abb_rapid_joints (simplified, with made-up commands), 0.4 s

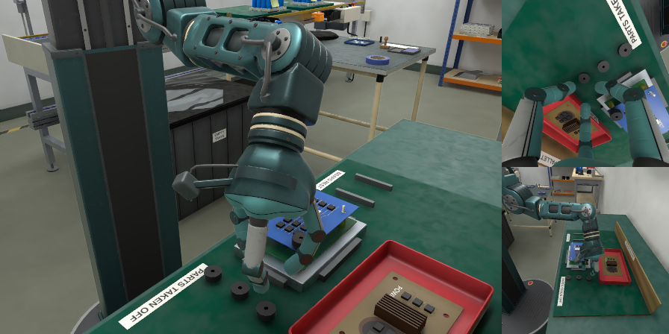R joints -7 20 71 -36 -73 -115, 532 -10 93, 0 0 -100, -60 80 0, 37, tips 0 -27 153, 23 13 152, -23 13 152. Torso joints 825. Base. Camera 849 -243 428, -75 49 -46, 55 84 0
MoveAbsJ [-6.5,20.2,71.5,-35.7,-72.8,-115.2], v10, fine, tool0;
g_MoveTo 36.8;
Set_thumb [0.0,-26.7,152.6];
Set_index [23.1,13.3,152.0];
Set_middle [-23.2,13.4,152.0];
Set_torso [824.8];
Set_base [0.0,0.0,0.0];

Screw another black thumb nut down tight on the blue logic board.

MoveAbsJ [-4.3,18.0,68.2,-30.2,-57.7,-129.0], v80, fine, tool0;
g_MoveTo 36.6;
Set_thumb [0.0,-26.1,152.6];
Set_index [23.4,13.4,152.2];
Set_middle [-23.5,12.9,151.8];
